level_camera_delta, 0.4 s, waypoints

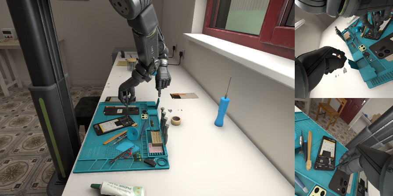R -81 351 642, 2 100 -5, -100 2 -6, 3, tips 13 32 104, 20 47 106, 5 48 105, -8 34 52, -18 34 47. L 65 335 743, -6 100 0, -19 -1 98, 0, tips 28 -65 79, 24 -89 104, 5 -33 54, -8 -32 49, -18 -31 46. Base. Camera 1180, 1 45 89, 100 -2 0

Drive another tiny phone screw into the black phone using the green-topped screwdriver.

R500501501500500500497t500504499i500498500m500499500r500500500l500500500 L500500500t500500500i500497498m500500500r500500500l500500500 B500500500
